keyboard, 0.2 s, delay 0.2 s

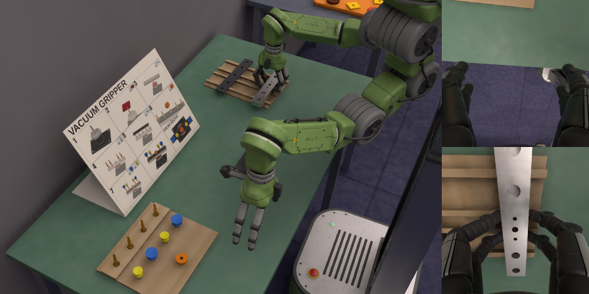R 177 1099 1400, -1 100 0, 88 1 -48, 30, tips 18 -23 146, 18 23 146, -18 23 145, -18 -23 146. L 85 929 694, 0 100 0, 42 0 91, 126, tips 18 74 147, 18 -74 147, -18 -74 147, -18 74 147. Base. Camera 1130, 0 71 70, 100 0 0

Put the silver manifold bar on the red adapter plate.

R> r15 x15
